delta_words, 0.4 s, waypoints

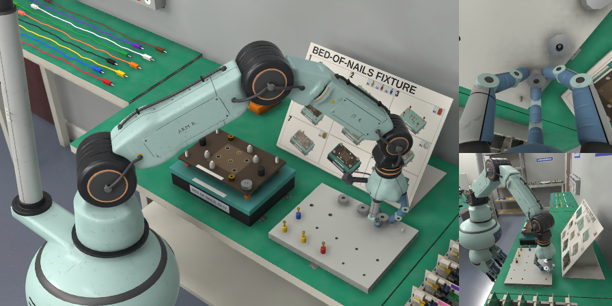R 304 1248 1233, 0 100 0, 65 0 76, 24, tips 0 -20 147, 18 10 147, -17 10 147. Base. Camera 2081, -3 64 77, 100 5 0

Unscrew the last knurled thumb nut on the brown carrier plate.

R left 11 up 35 away 2 cw 8 open 14t500493499i506503499m493504499 B500500500
